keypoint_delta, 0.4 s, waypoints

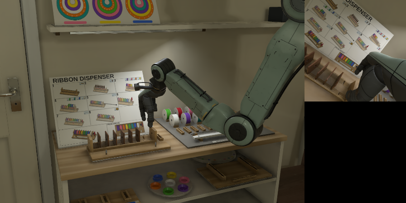R -23 436 1225, 0 100 1, -35 -1 94, 36, tips 19 18 149, 19 94 150, 8 52 89, -13 49 79. Base. Camera 542, 0 28 96, 100 0 0

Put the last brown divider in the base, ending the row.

R631504569502500496499501504t500500500i500500500m500500500r500500501 B500500500
